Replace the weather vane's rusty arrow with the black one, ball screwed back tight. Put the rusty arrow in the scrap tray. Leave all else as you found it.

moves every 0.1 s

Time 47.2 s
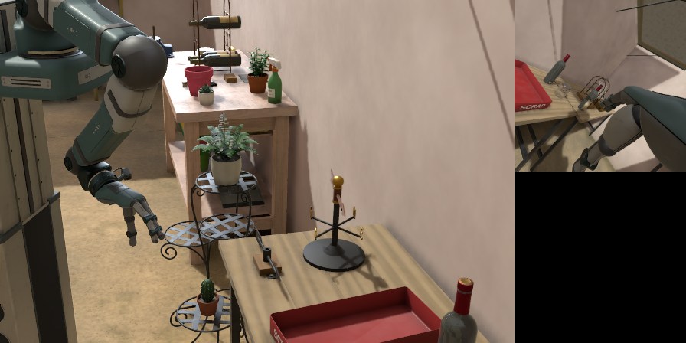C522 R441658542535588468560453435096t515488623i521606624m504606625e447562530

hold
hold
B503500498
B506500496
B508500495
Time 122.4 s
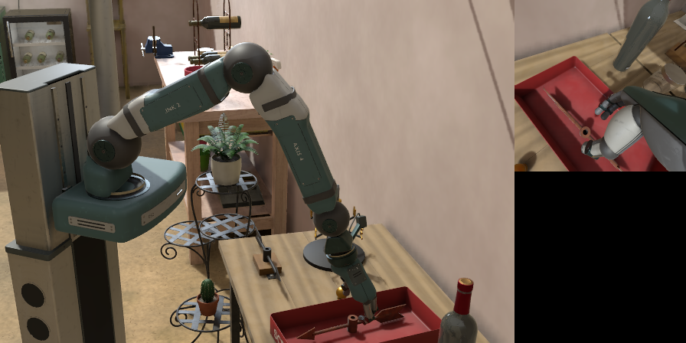C522 R556700547499588548552542426053t515513624i524580626m506581625e495569550

R478478536496484496500
R473489547495478495500
R471495549495477495500
R470497550495476495500
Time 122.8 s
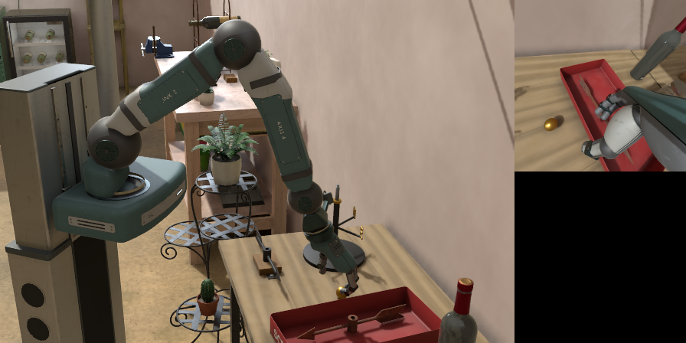C522 R544696565492591540575532443053t515513624i524580626m506581625e490559559

R471498551495476494500
R471498552495476494500
R470498553495475494500
R469498552495474494500
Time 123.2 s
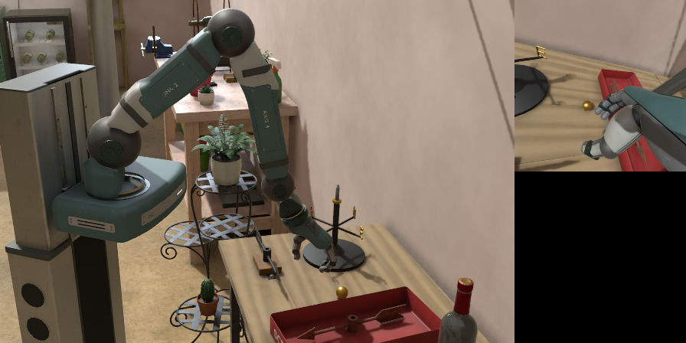C522 R534695582488595530592522467053t515513624i524580626m506581625e487555571

R470497552495474493500
R469497553495474493500
R468498553496473493500
R468498552496473492500
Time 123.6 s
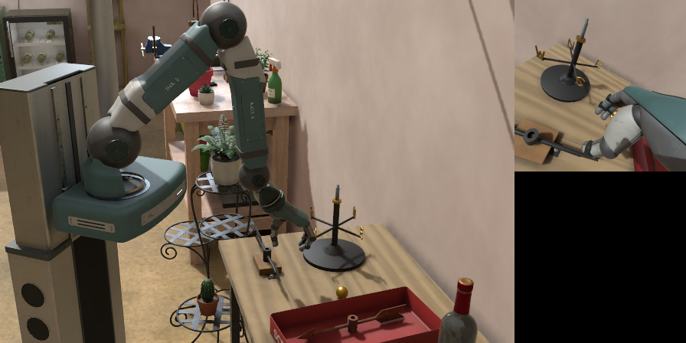C522 R520694605489598517599509507053t515513624i524580626m506581625e482554583

R469499552496473492500
R470505549497475493500
R473513543497478493500
R483520529499486496500
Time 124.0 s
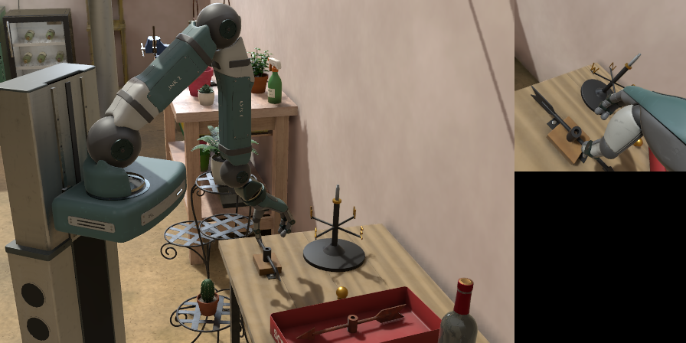C522 R509697622496600509592500540053t515513624i524580626m506581625e479556597

R492522514500494498500
R497515505
hold
R499500501500500500500
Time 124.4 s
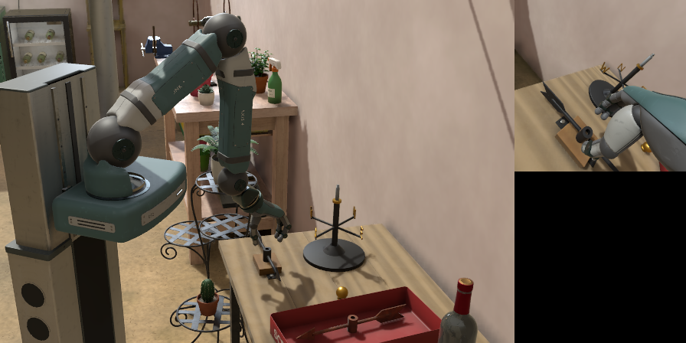C522 R508702624496600509591500542053t515513624i524580626m506581625e482562602

hold
R500501501t500506500i500495500m500495500
R500509501
R500518500i500495500m500495500
R500523500t500504500i500494500m500495500
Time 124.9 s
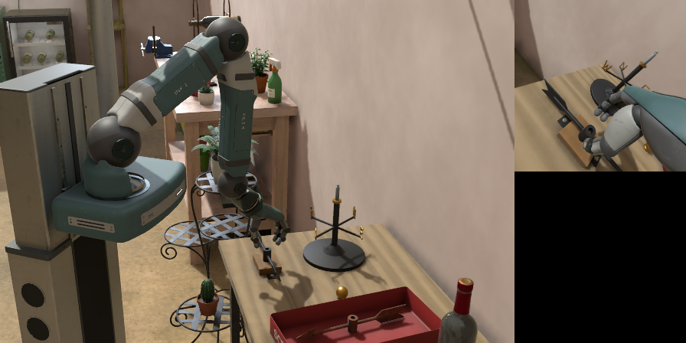C522 R508706624496600509591500542043t515518624i524576626m506576625e484565603

R500521500t500504500i500494500m500495500
R500513500i500494500m500495500
Rt500504500i500494500m500495500
Rt500504500i500494500m500495500
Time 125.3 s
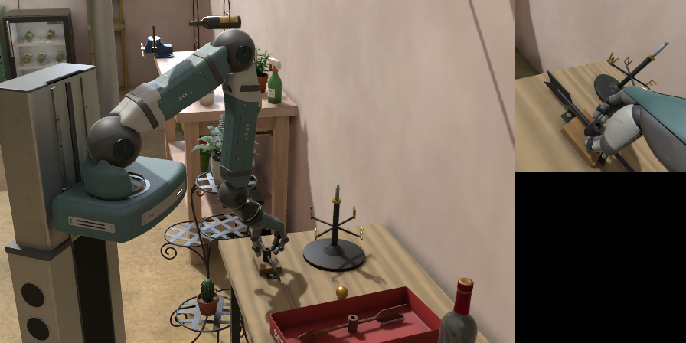C522 R508711624496600509591500542032t515522624i524568626m506569625e487571605

Rt500504500i500494500m500495500
Rt500504500i500494500m500495500
Rt500504500i500494500m500495500
Rt500505500i500494500m500495500
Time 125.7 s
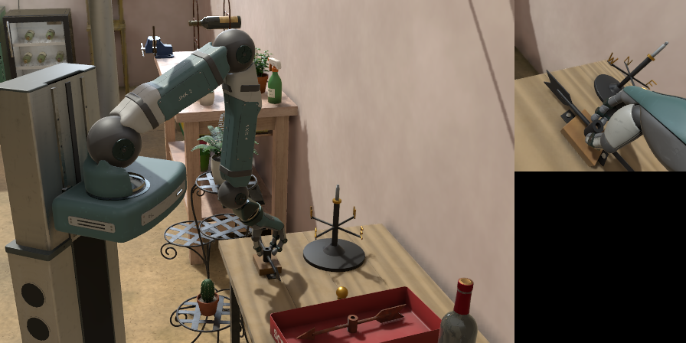C522 R508711624496600509591500542020t515527624i524561626m506563625e487571605

Rt500505500i500493500m500495500
Rt499500500i499499499m500497500
Rt501510497i498493497m500495497
Rt502521493i497489495m499491495
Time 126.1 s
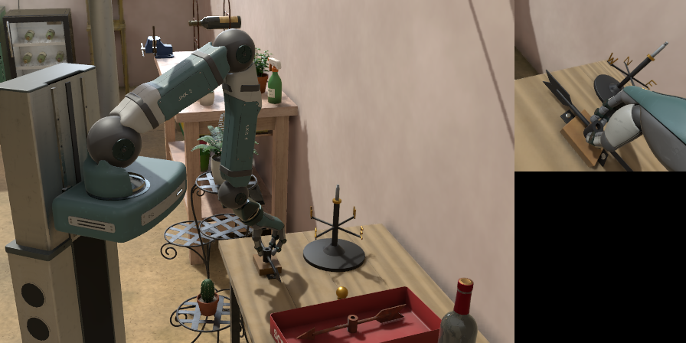C522 R508711624496600509591500542016t515529625i524559626m506560626e487571605

Rt503529489i497484494m499487493
Rm499488494
Rm500487494
hold
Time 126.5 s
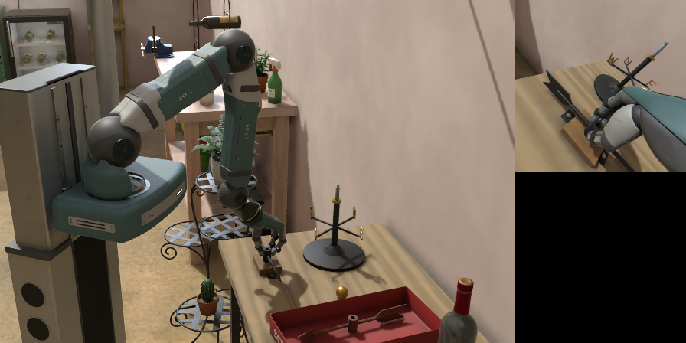C522 R508711624496600509591500542013t515531624i525558626m506560625e487571605

Rt503524491i496486494m500488494
R499499500t502519494i497489496m499491496
R499492500t503519494
R500482500
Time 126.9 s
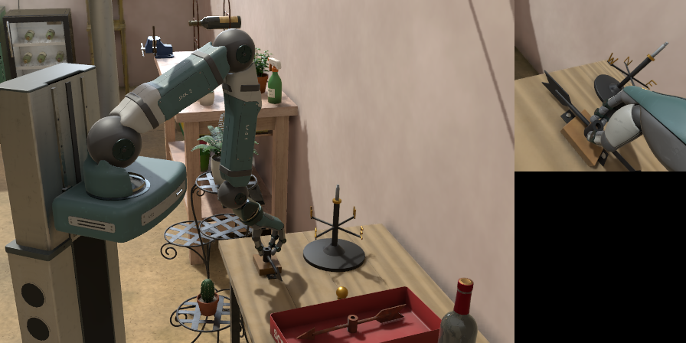C522 R508711624496600509591500542014t515530624i525558626m506560625e486570605

R500472500t503522492i497487495m499489495
R502466500t503525491i496485494m499488494
R511459504500501500500t503527490i496484494m499487494
R522454507500502500500
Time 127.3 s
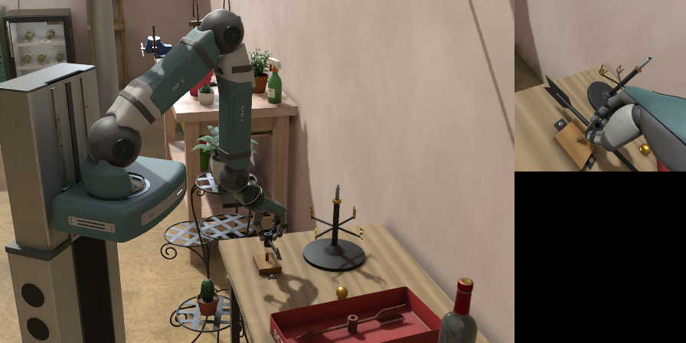C522 R510697625496600509591500542014t515531624i524558626m506560625e479558600

R533455511500502500500i497484493
R539458513500502500500t503527489
R542460514500503500500
R543460514
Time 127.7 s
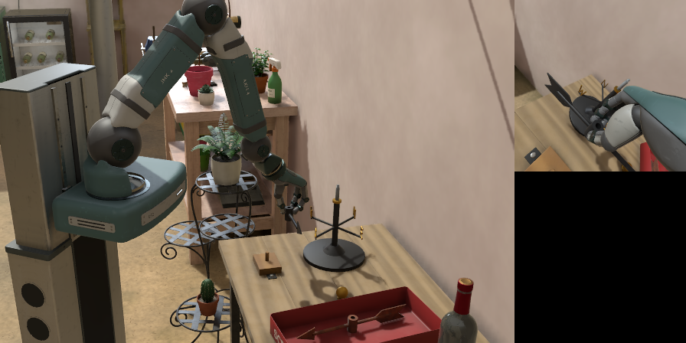C522 R522682629496600509592500539013t515531624i524558626m505560625e471547593

R543461513500502500500
R543461513500502499500
R542460513501502499500
R541461513501502499500
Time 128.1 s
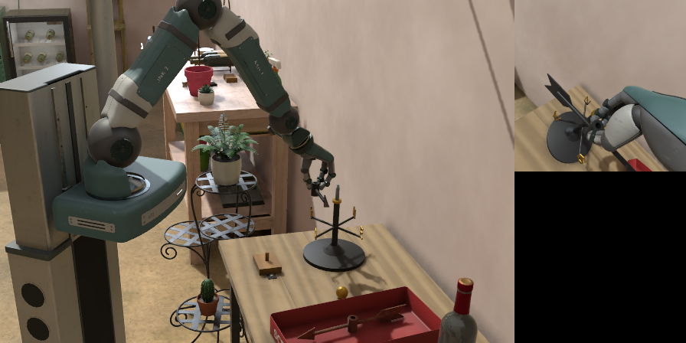C522 R542664635497600509593500536013t515531624i524558626m505560625e469545590

R539468513
R534480511500501500500
R522497507
R509510503
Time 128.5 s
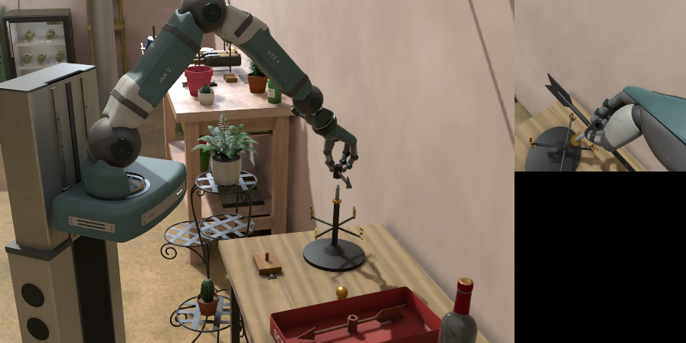C522 R555655639496600509594500535013t515531624i524558626m505560625e472547590

R501510500
hold
hold
R500499500
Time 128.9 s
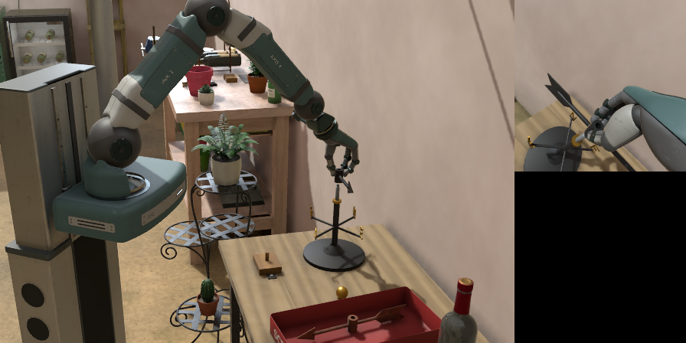C522 R556659640497600509594500535013t515531624i524558626m505560625e473548591

R500500500501501500500
R499502500503503499500
R499505500505504498500
R499507500504504499500
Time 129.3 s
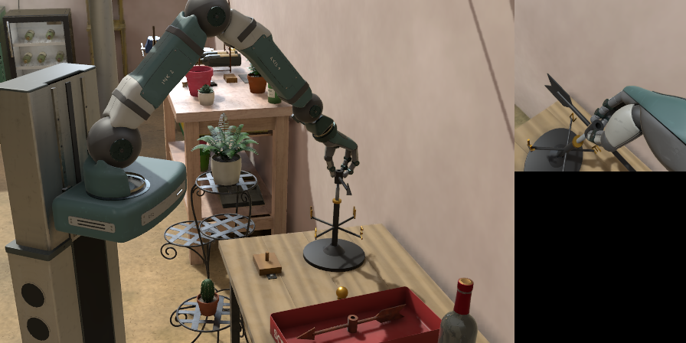C522 R556660640499599513595497531013t515531624i524558626m505560625e474549591

R499510500502502500500
R500513500
R500516500
R500517499
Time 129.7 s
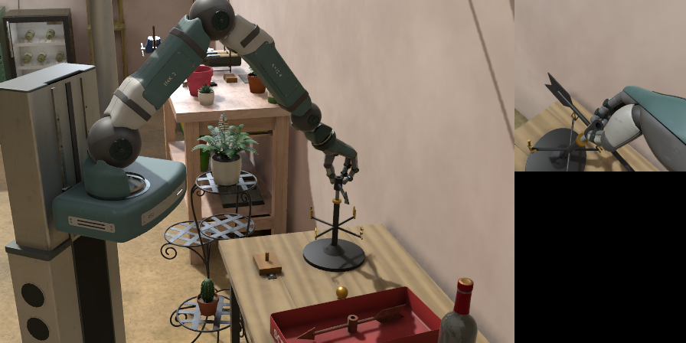C522 R556666640499599514595497530013t515531624i524558626m505560625e476551592

R500517499
R500514499
R500511500
hold
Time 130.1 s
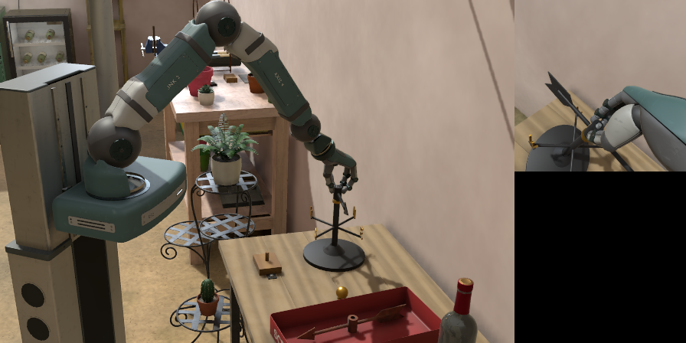C522 R556672640499599514595497530013t515531624i524558626m505560625e479554594

R500501500
hold
Rt502527490
R500500500t501520493i498488495m500490495
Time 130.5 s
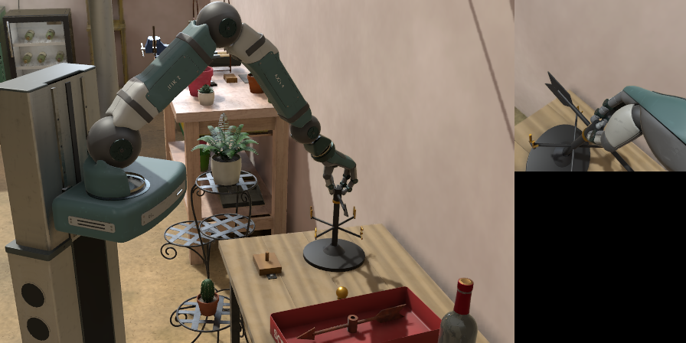C522 R556672640499599514595497530013t515531624i524558626m505560625e479555594

Rt500507498i499496499m500497499
R500499500t500499500i500501500m500501500
R500498500t500497500i500504500m500503500
R500497499t501496500i500505500m500505500
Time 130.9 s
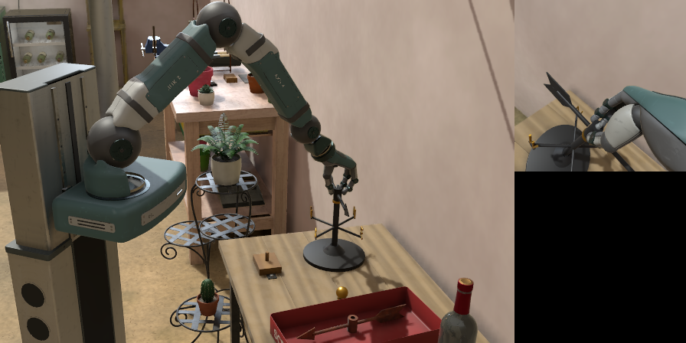C522 R556672640499599514595497530018t515528624i524560626m505561625e479555594

R499490499t501485500i499519499m500517500
R498481499499499500500t500483500i499519500m500518500
R494469497495493499500t500489500m501513500
R489464493489486498500t500497500i500505500
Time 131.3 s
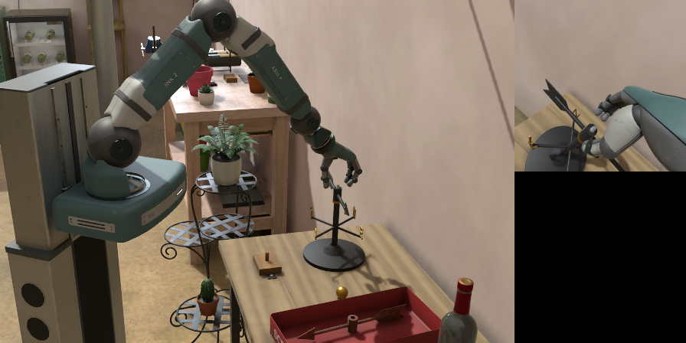C522 R555665639499599511594497533052t515513624i523579626m506579625e475550592

R480471487480474497500
R473484482473464497500
R474497478471459497500
R480507476471458498500
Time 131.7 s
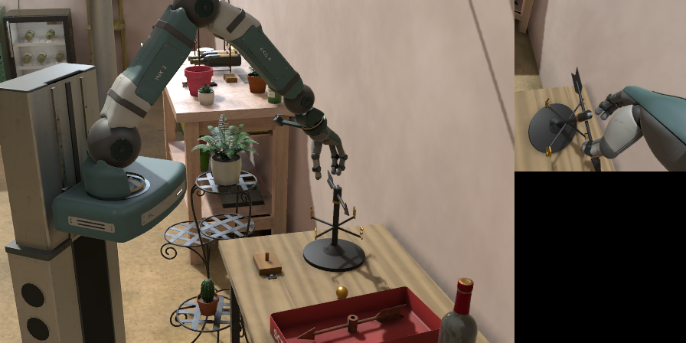C522 R546657631507597479570510570052t515513624i524580626m506580625e467543588

R486517474472457499500
R492524471473456500500
R497531469475455501500
R500535466476454502500
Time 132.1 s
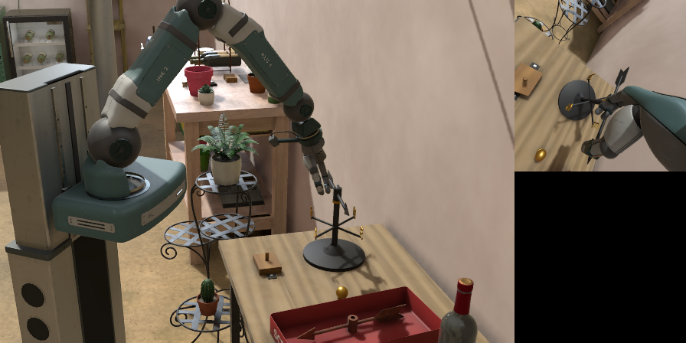C522 R543666618529584455518542589052t515513624i524580626m506580625e471545589

R502537464478453503500
R503538462480453504500
R504538461482453506500
R505538459484452507500
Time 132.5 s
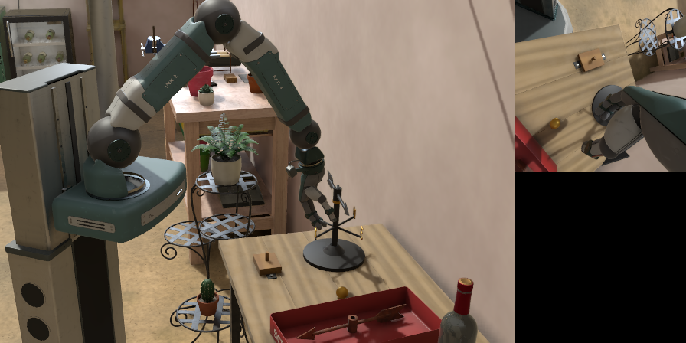C522 R545681604555574460461564566052t515513624i524580626m506580625e480553588

R507538457487451509500
R507539457490452510500
R506541463493459509500
R505541472496467507500
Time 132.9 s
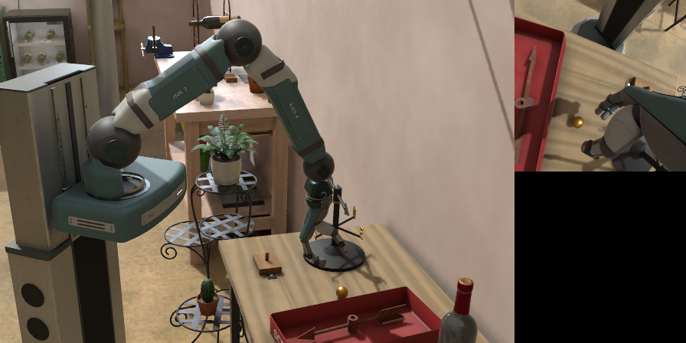C522 R548695590562577486426564522052t515513624i524580626m506580625e492564582

R503536484498479504500
R501528494500490502500
R500515499500497500500
R500505500
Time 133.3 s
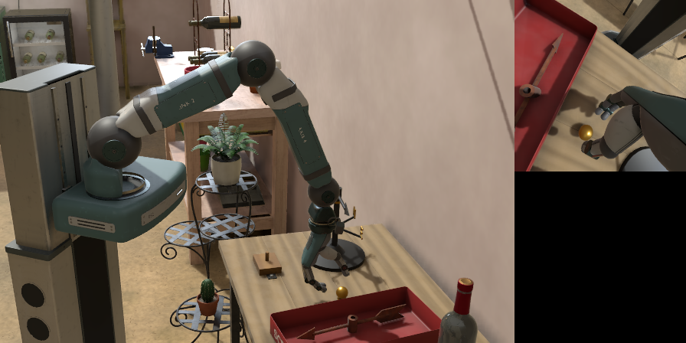C522 R548709584560580500420560500052t515513624i524580626m506580625e498573580

hold
hold
R503504501t500506500i500495500m500495500
R506509501
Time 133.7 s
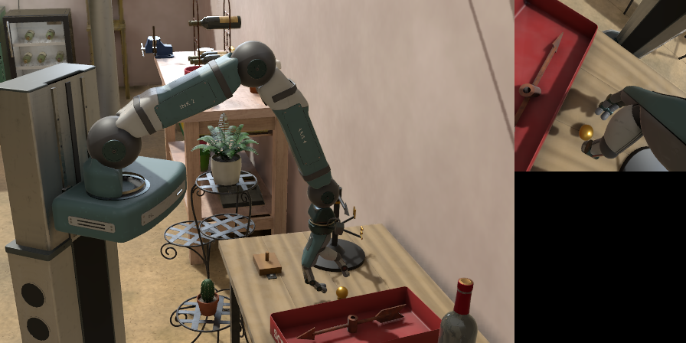C522 R549710585560580500420560500050t515514624i524579626m506579625e498574580

R508513501t500506500i500495500m500495500
R509514501t500504500i500494500m500495500
R507514501t500504500i500494500m500495500
R506512500t500504500i500494500m500495500
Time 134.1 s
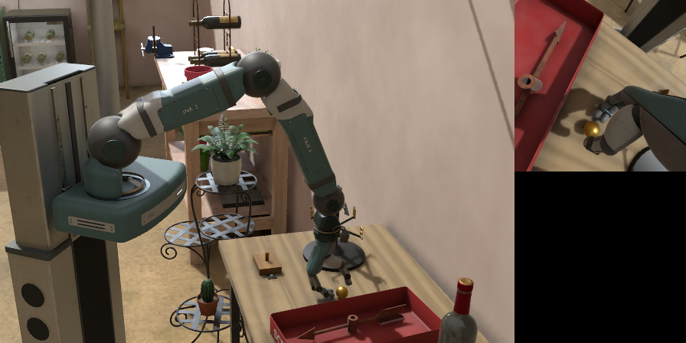C522 R552716585560580500420560500036t516521624i524571626m506572625e501580580

R503507500t500504500i500494500m500495500
Rt500504500i500494500m500495500
R500500500t499504500i500494500m500495500
Rt499505500i500499500m500495500
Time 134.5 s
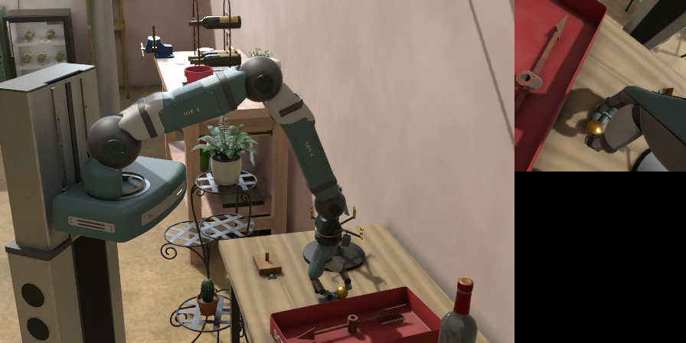C522 R553718585560580500420560500027t516525625i524566626m506567625e502582580

Rt500501499i500498499m500499499
Rt501507498i500495498m500498498
Rt501512497i499493498m500495498
Rt501511498
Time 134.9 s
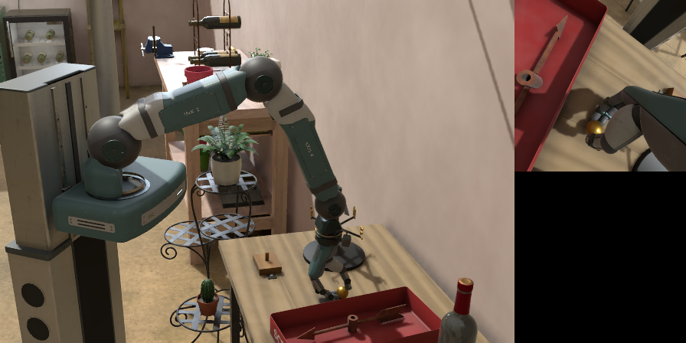C522 R553718585560580500420560500024t515526624i524564625m506566625e502582580

hold
hold
R500491500m500495498
R500480501t501511497
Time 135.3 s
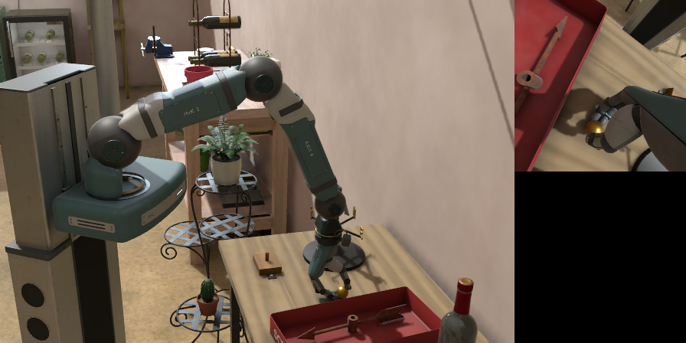C522 R553717585560580500420560500023t515527624i524564625m506566625e501581580

R498465503500499500500i499493498m500494498
R494456505500498500500
R491450509500497500500t501513497m499493498
R488450513500497500500m499493497
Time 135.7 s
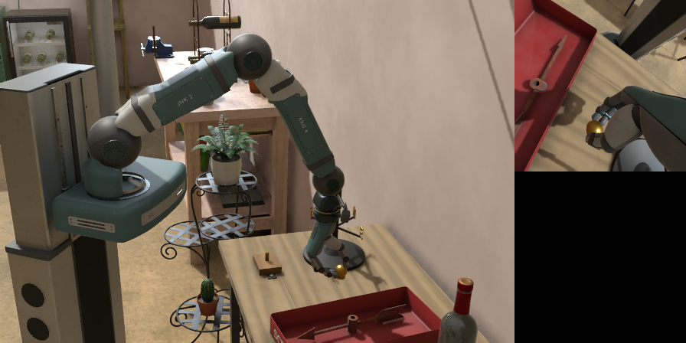C522 R551700587560580501420560498022t515527624i524564625m506565625e494567580

R486450516500496500500
R485452518500495500500i499492498
R487453522500494500500
R491454526500494501500
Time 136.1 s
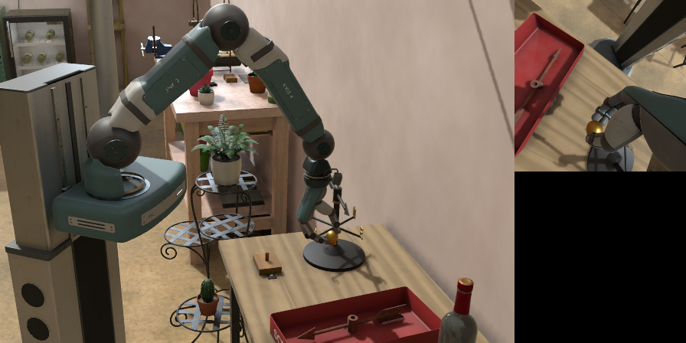C522 R545680595560579506421561493022t516527624i524563625m506565625e482553582

R496458532500493501500
R501463537500492500500
R506469541500491500500
R510473544500491500500
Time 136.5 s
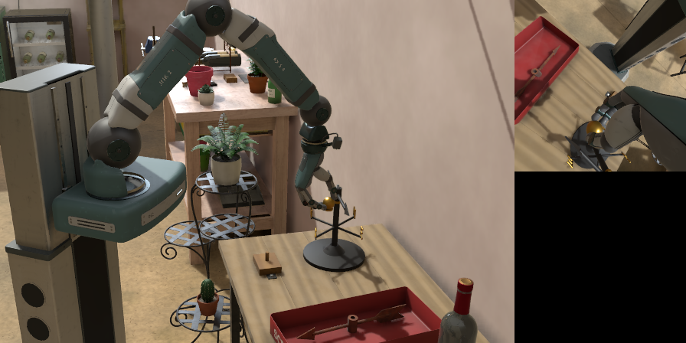C522 R545664610559580512422560484022t515527624i524563625m506565625e474547586

R514479546500492500500
R516482547500493500500
R516484546500493500500
R514487543500493499500
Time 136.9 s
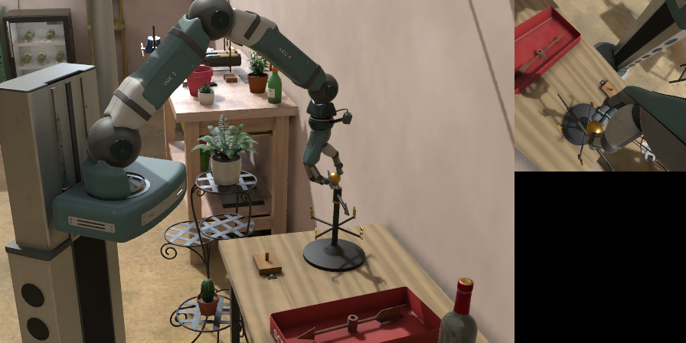C522 R551656629557580518424560476022t515527624i524563625m506565625e476551594

R510498531500495499500
R506509519
R503515508500499500500
R501513502
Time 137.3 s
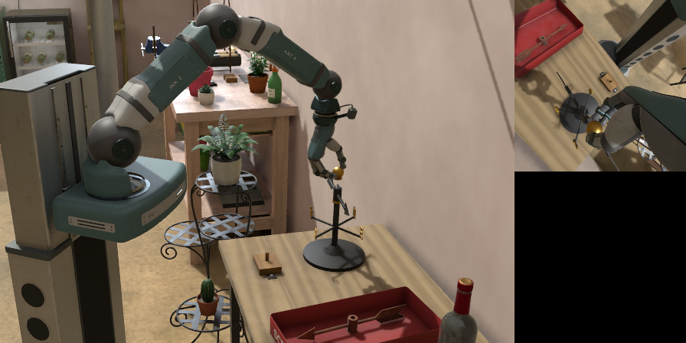C522 R554659639556580521425560472022t515527624i524563625m506565625e479557599

R500507499
R500502499501500499500
hold
hold
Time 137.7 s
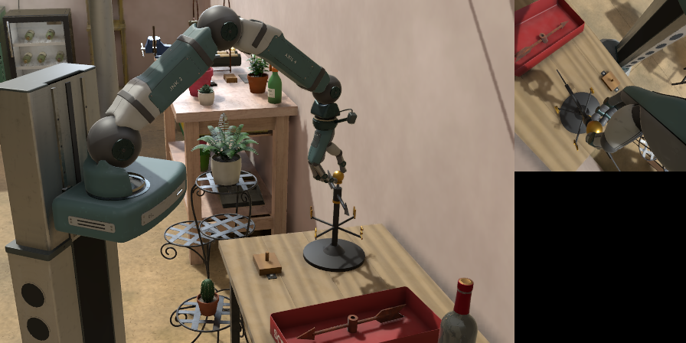C522 R554661639557580521425560472022t515527624i524563625m506565625e479557599

R499500500
R499501499
R499502499
R499503499
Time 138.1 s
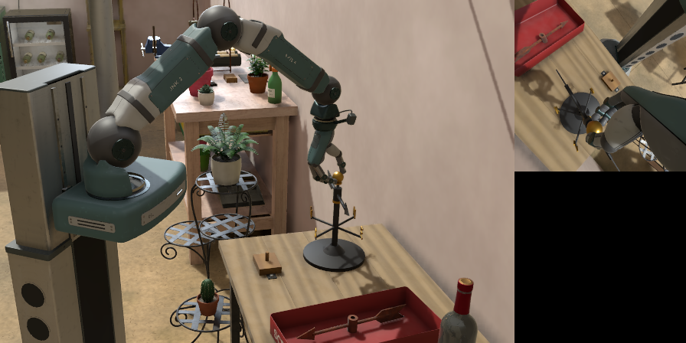C522 R554661639557580521425560472022t515527624i524563625m506565625e479558599

R500503500
R500503500
R500503500
R499504500
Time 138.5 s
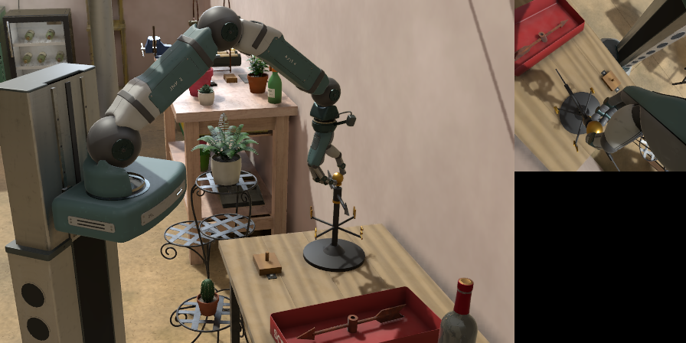C522 R554662639557579521425561472022t515527624i524562625m506565625e480558599

hold
R500503499
Rt503515496i499495499m501495499
hold
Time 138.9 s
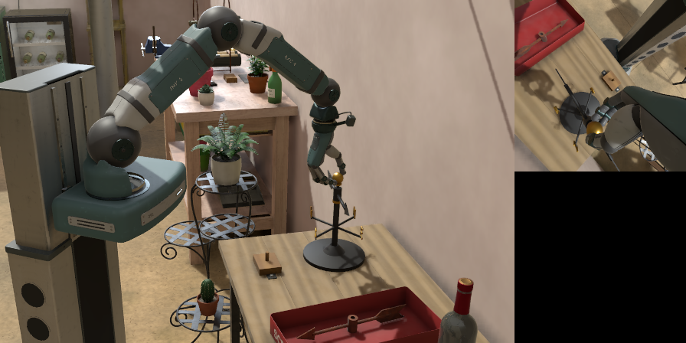C522 R554662639557579521426561472022t515526624i524562625m506564625e480558599

hold
R500501500
R500499500
R501497500
